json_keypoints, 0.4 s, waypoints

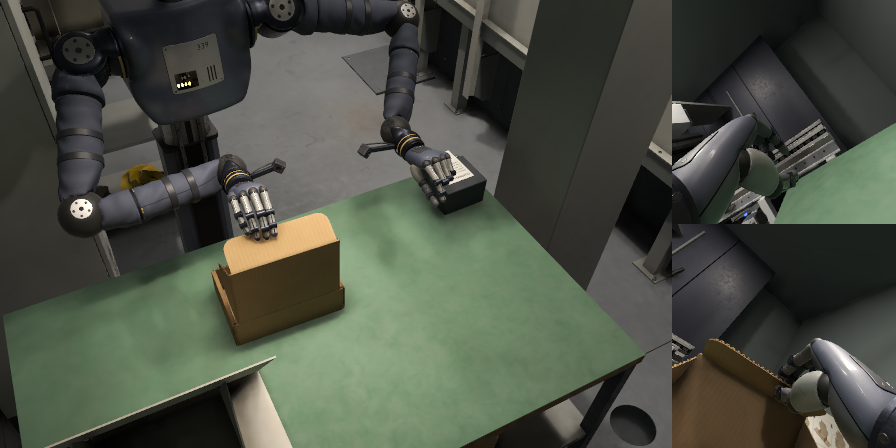R 559 -29 254, 90 -9 -42, 41 -4 91, 0, tips 15 39 124, 21 54 126, 4 55 125, -13 55 122, -28 58 109. L 582 361 182, 81 -4 -59, -59 3 -81, 14, tips 15 -26 125, 15 -67 125, 6 -43 74, -10 -40 66, -22 -39 60. Base. Camera 1371 -330 1150, -61 34 -71, 49 87 0
{"right": {"points": [450.0, -18.2, 304.1, 554.4, -28.6, 244.9, 562.8, -29.4, 263.4], "thumb": [15.0, 39.2, 124.1], "index": [20.6, 54.4, 125.7], "middle": [4.4, 54.8, 125.3], "ring": [-12.8, 54.7, 122.2], "little": [-27.6, 57.7, 108.6]}, "left": {"points": [484.5, 365.6, 252.6, 571.6, 361.1, 168.5, 591.5, 360.0, 196.0], "thumb": [15.0, -26.4, 124.6], "index": [15.5, -67.1, 125.4], "middle": [6.3, -43.5, 74.0], "ring": [-10.0, -40.0, 65.9], "little": [-21.6, -39.2, 59.7]}, "base": [0.0, 0.0, 0.000]}

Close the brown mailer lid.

{"right": {"points": [450.1, -18.1, 303.4, 550.4, -28.1, 235.3, 567.1, -29.8, 272.1], "thumb": [15.0, 25.9, 124.0], "index": [20.6, 68.2, 125.5], "middle": [4.4, 68.5, 125.1], "ring": [-12.7, 68.5, 122.1], "little": [-28.6, 71.6, 108.6]}, "left": {"points": [485.1, 365.4, 252.1, 572.1, 360.8, 167.9, 592.1, 359.7, 195.5], "thumb": [15.0, -26.2, 124.7], "index": [15.3, -67.5, 125.5], "middle": [6.2, -43.7, 73.3], "ring": [-10.0, -40.0, 66.0], "little": [-21.4, -39.3, 59.8]}}
